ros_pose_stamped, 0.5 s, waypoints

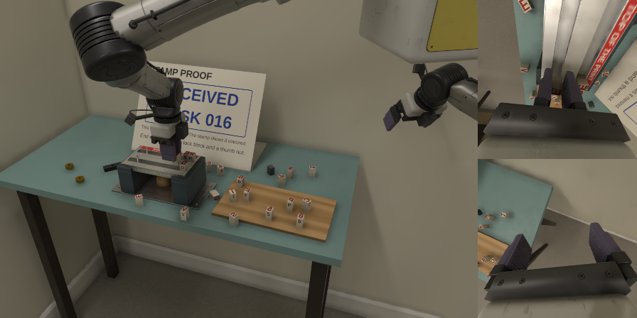R 262 -121 961, 57 0 -82, 0 -100 0, 94. L 342 496 888, 0 0 -100, 86 -51 0, 18. Base. Camera -592 498 1422, 84 -17 -52, -20 -98 0
right_pose: {position: {x: 0.2621, y: -0.1209, z: 0.9610}, orientation: {x: 0.954, y: -0.002, z: 0.301, w: 0.000}}
right_gripper: {position: 0.0940}
left_pose: {position: {x: 0.3424, y: 0.4958, z: 0.8879}, orientation: {x: -0.869, y: -0.494, z: 0.000, w: 0.001}}
left_gripper: {position: 0.0182}
base: {forward: 0.0000, left: 0.0000, turn_left: 0.000}

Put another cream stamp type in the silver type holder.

right_pose: {position: {x: 0.2621, y: -0.1203, z: 0.9610}, orientation: {x: 0.953, y: -0.002, z: 0.301, w: 0.000}}
left_pose: {position: {x: 0.3418, y: 0.4953, z: 0.8784}, orientation: {x: -0.869, y: -0.494, z: -0.001, w: 0.001}}
left_gripper: {position: 0.0133}
base: {forward: -0.0001, left: -0.0001, turn_left: 0.000}
